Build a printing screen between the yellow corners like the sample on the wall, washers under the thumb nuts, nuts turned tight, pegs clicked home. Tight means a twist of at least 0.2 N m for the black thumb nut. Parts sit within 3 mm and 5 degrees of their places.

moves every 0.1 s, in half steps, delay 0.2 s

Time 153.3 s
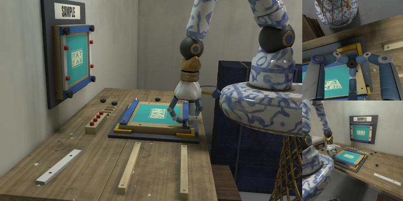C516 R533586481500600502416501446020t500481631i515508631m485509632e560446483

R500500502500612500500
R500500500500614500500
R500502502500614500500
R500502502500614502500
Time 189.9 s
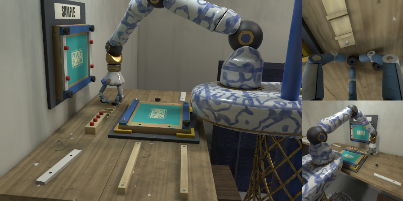C516 R463597572501600501438500578035t500474633i522513632m478513633e507481529

R500502500t500503500i498499500m502499500
Rt500505500i496497500m504498500
Rm504498500
Rt500504500i496497500m504498500
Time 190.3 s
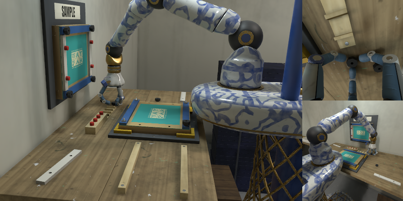C516 R463598572500600501438500578033t500476633i521512633m479512633e507482529

Rt500503500i496498500m504497500
Rt500503500i496498500m504497500
Rt500499500i499500500m501500500
Rt500501498i496498497m504498497
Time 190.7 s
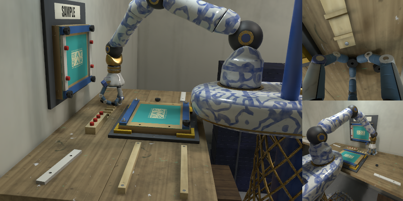C516 R463598572500600501438500578024t500480633i517510633m482510633e507482529

Rt500504496i493496495m507496495
Rt500507496i491495494m509495494
R500500500t500506497i492496495
hold
